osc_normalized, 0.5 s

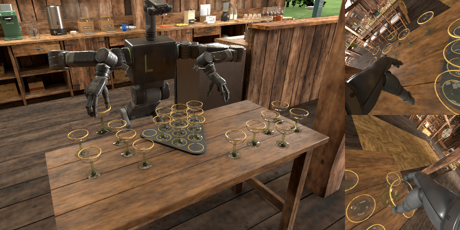R 475 -421 985, 0 0 -100, 65 -76 0, 79, tips 15 2 126, 24 96 126, 6 95 126, -10 43 56, -22 42 51. L 401 232 889, 0 0 -100, -94 -34 0, 96, tips 15 12 123, 24 -106 124, 6 -106 125, -10 -40 66, -22 -39 60. Base. Camera 1488 -576 1423, -81 39 -43, 45 89 -2

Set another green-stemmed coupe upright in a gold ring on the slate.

[0.004, 0.009, 0.002, 0.000, 0.000, 0.000, -0.33, 0.001, -0.006, 0.002, 0.000, 0.000, 0.000, 0.000, 0.000, 0.000, 0.000, 0.000, 0.000, 0.000, 0.000, 0.000, 0.004, 0.008, -0.004, 0.000, 0.000, 0.000, -1.00, 0.000, 0.000, 0.000, 0.000, 0.000, 0.000, 0.000, 0.000, 0.000, 0.000, 0.000, 0.000, 0.000, 0.000, 0.000, 0.151, 0.505, -0.421]
